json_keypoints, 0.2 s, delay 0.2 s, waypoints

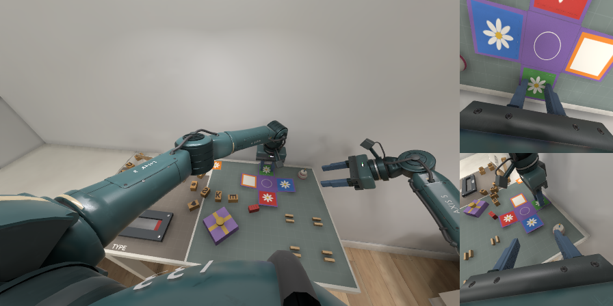R 553 -187 922, 13 78 -62, 99 -16 0, 70. L 611 13 839, 12 1 -99, -16 99 -1, 34. Base. Camera 110 26 1333, 72 23 -65, 30 -95 0
{"right": {"points": [537.1, -280.0, 996.6, 508.1, -179.7, 922.4, 596.9, -194.3, 922.5]}, "left": {"points": [596.9, 11.3, 957.7, 607.1, 39.1, 838.4, 615.8, -13.8, 838.8]}, "base": [0.0, 0.0, 0.000]}

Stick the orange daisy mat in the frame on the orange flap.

{"right": {"points": [537.1, -279.9, 998.4, 508.5, -179.7, 923.8, 597.3, -194.3, 924.4]}, "left": {"points": [588.2, 71.7, 977.7, 596.2, 112.7, 858.2, 609.3, 33.0, 859.0]}, "base": [-0.6, 0.3, 0.000]}
